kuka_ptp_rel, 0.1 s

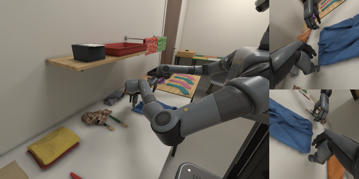R joints 31 54 -35 99 78 -59 -35, 595 -196 847, 8 -1 -100, 41 91 2, 36, tips 17 20 123, 26 73 124, 6 73 125, -15 73 121. L joints 45 40 -50 94 66 -55 -18, 614 45 848, 8 0 -100, -40 91 -3, 37, tips 17 -20 124, 26 -73 125, 6 -73 125, -15 -73 121. Torso joints 643. Base. Camera 232 672 1317, 47 -77 -43, -85 -53 2

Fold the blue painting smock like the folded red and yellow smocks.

R: PTP_REL {A1 -0.11, A2 -0.29, A3 -0.23, A4 -0.30, A5 -0.24, A6 0.28, A7 -0.17}
R: GRIP(36.4)
L: PTP_REL {A1 -0.17, A2 -0.24, A3 -0.18, A4 -0.33, A5 -0.20, A6 0.31, A7 -0.16}
L: GRIP(36.9)
